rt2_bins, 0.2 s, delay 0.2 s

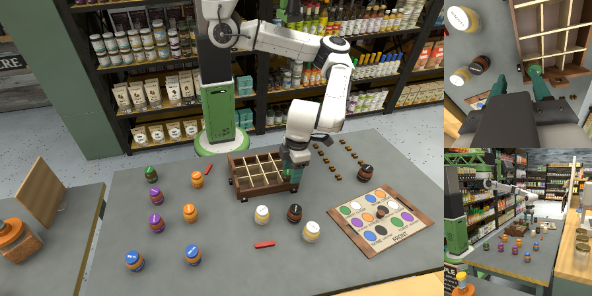R 727 127 105, 0 0 -100, -100 1 0, 53. Base. Camera 1214 -148 689, -75 9 -66, 17 98 -7

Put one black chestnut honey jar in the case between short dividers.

0 155 122 126 128 128 128 109 128 128 128
